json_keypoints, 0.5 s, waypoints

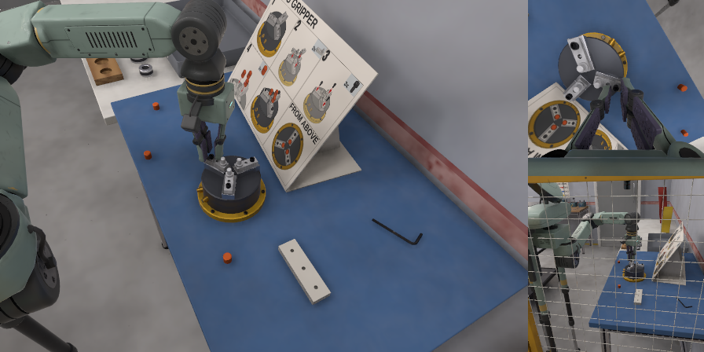R 581 148 103, 0 1 -100, -73 68 0, 15. Camera 419 -334 601, 33 57 -75, 88 -47 4
{"arm": {"points": [580.8, 147.5, 223.2, 593.6, 136.3, 103.1, 567.8, 160.1, 103.3]}}

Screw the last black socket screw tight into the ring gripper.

{"arm": {"points": [573.5, 149.7, 223.6, 589.3, 157.3, 103.6, 557.8, 141.7, 103.6]}}
